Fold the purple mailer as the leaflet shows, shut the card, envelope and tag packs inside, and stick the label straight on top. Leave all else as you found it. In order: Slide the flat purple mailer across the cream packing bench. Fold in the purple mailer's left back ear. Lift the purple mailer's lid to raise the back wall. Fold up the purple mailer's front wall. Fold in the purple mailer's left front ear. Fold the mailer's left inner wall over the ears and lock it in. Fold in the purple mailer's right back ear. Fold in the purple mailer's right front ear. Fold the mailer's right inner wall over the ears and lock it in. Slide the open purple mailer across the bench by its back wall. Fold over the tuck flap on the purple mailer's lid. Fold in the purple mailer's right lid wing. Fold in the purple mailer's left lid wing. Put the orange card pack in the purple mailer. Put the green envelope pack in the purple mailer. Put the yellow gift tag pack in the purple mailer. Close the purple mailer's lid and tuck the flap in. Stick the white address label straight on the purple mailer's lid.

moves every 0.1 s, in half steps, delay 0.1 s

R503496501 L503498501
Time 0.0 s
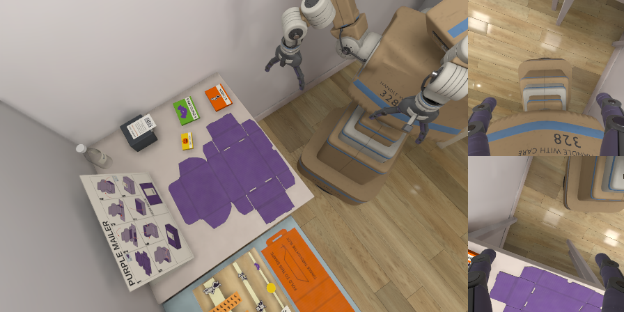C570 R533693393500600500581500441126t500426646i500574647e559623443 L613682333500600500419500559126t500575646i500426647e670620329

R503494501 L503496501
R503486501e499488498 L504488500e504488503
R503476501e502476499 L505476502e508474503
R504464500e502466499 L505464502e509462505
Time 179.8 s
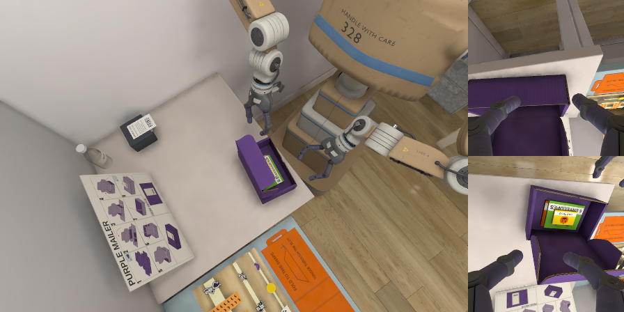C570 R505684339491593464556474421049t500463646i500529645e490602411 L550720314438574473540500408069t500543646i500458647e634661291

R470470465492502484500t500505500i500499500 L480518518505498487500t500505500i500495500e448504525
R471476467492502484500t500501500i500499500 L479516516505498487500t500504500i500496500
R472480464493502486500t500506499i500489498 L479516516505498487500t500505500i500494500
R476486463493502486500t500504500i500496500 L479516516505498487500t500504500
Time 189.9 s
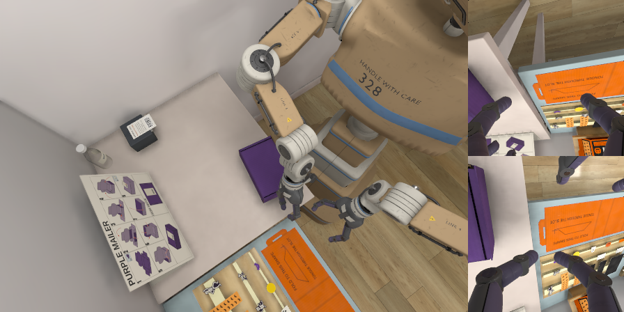C570 R528706274497591458545464418020t500482646i500518647e506622348 L559715265454587479540500409091t500554646i500447647e628644242

R435504559485520501500t500499500
R418506574482524500500
R418506574482524500500e438516593
R419506573483524501500e448516595
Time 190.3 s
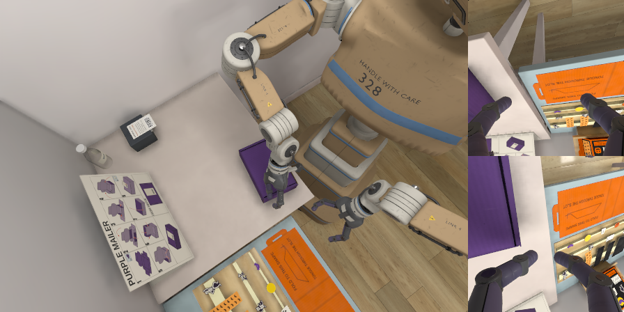C570 R515707285491586450534456417021t500481646i500518647e496625360 L559715265454586479540500409091t500554646i500447647e628644242

R422506570483524501500i500501500e457516596
R420508571483526501500
R422506570483524501500
R422504570483524501500
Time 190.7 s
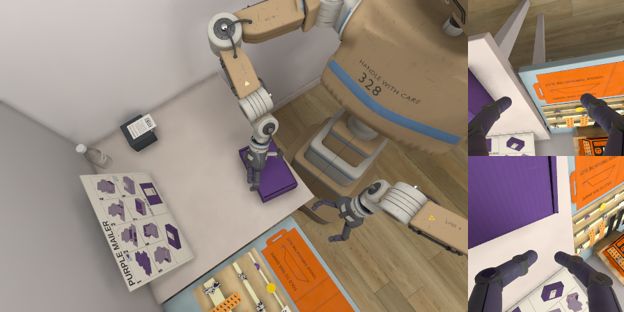C570 R498708299481580443519446418021t500481646i500519647e486628380 L559715265454587479540500409091t500554646i500447647e628644242

R422506570483524501500t500499500e488520605
R422506570481524502500e497520603
R423506567481524502500e504516593
R422506570483524501500
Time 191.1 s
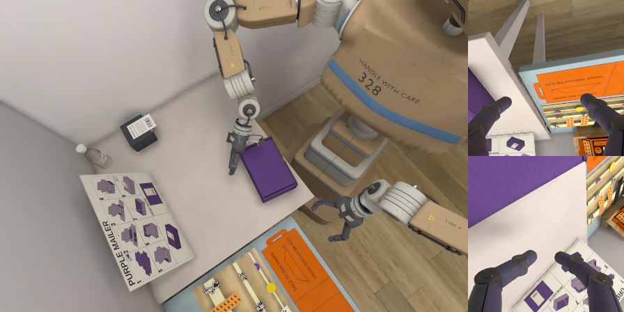C570 R480710314470572437505436424023t500480646i500519647e483632403 L559715265454587479540500409091t500554646i500447647e628644242

R421504568483524501500
R423506567481524502500
R424506569481524502500
R424504569481524502500
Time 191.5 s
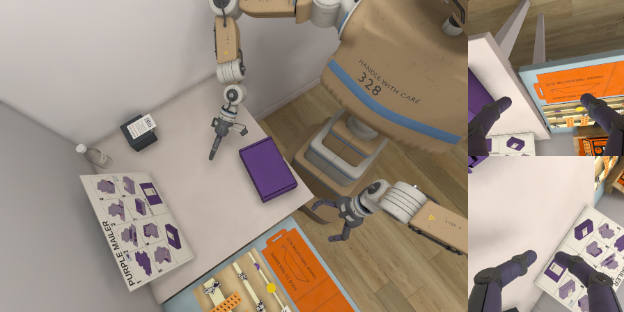C570 R463712328458564435493427432023t500480646i500519647e486635421 L559715265454587479540500409091t500554646i500447647e628644242

R423504567483524501500i500501500
R423506567483526501500
R423506567481526502500
R423506567481524502500e503504507
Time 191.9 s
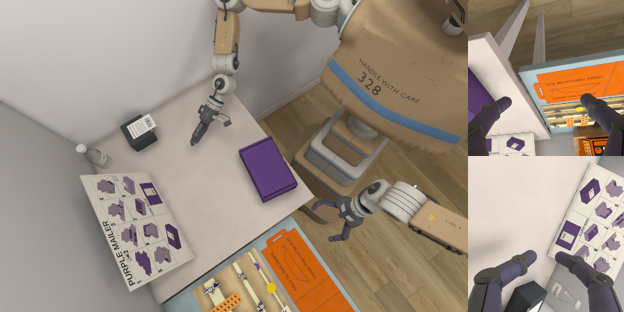C570 R446713342446555436482419444023t500480646i500520647e490637430 L559715265454587479540500409091t500554646i500447647e628644242

R423504567483524501500t500499500e501506502
R422502565483524501500
R423506567483526501500
R425506566483526501500
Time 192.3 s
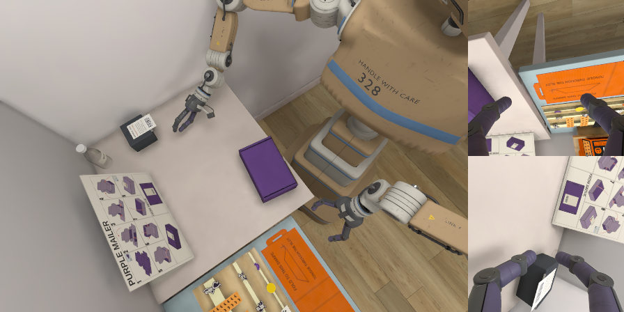C570 R429715357435547440474412459024t500479646i500520647e491639432 L559715265454587479540500409091t500554646i500447647e628644242

R423506567483526501500i500501500
R425504566483524501500
R430504562484524503500
R457500540490516502500
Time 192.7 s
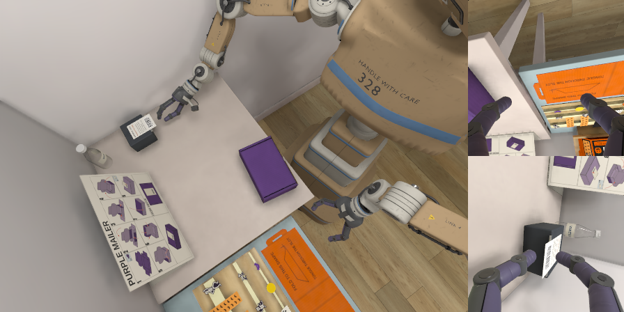C570 R412717371425539447469408476025t500479646i500521647e491644430 L559715265454587479540500409091t500554646i500447647e628644242

hold
hold
hold
R502496499
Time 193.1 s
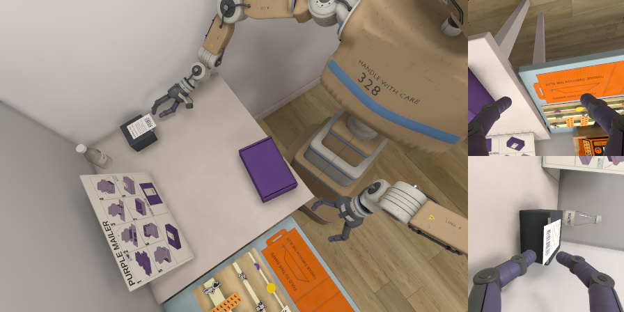C570 R408717374422537450469407480025t500479646i500521647e491646429 L559715265454587479540500409091t500554646i500447647e628644242

hold
R495502498
R483512492
R474518486t500501500i500499500
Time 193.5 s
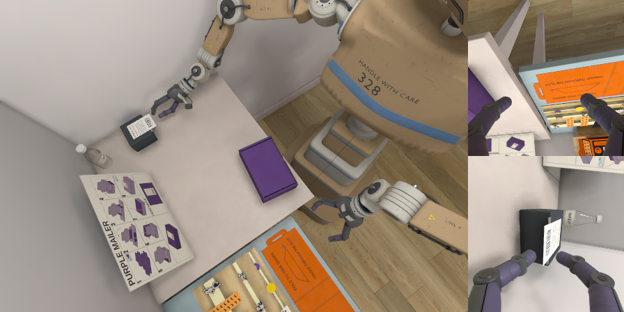C570 R407718374422537449469407480025t500479646i500521647e491647428 L559715265454587479540500409091t500554646i500447647e628644242

R474512483
R474504483500502500500t500504499i500495499
R477498484t500507498i500490497
R483496488t500501500i500498500
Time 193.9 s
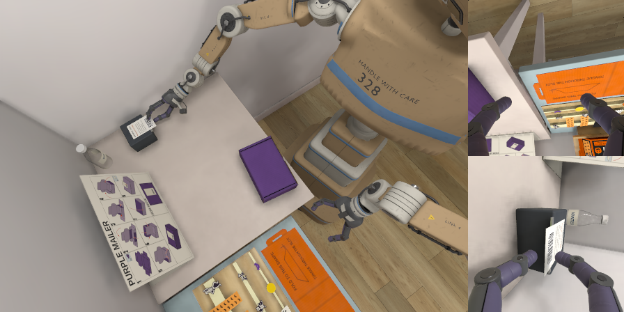C570 R400721370422537450468407480020t500481646i500518647e491652421 L558715265454587479540500409091t500554646i500447647e628644242

hold
Ri500504501
hold
R504494498
hold
